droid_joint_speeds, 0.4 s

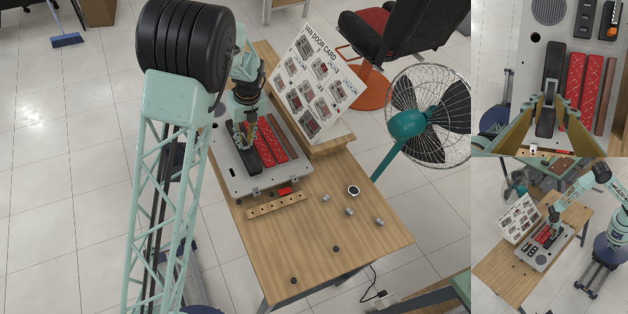R joints 39 34 104 0 43 -39, 613 -469 116, 0 0 -100, 0 -100 0, 32. Torso joints 30. Base. Camera -38 -177 1036, 53 -21 -82, -36 -93 0

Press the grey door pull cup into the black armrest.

[0.00, 0.01, 0.01, 0.00, -0.03, 0.00, 0.89, 0.000, 0.000, 0.000, 0.000]
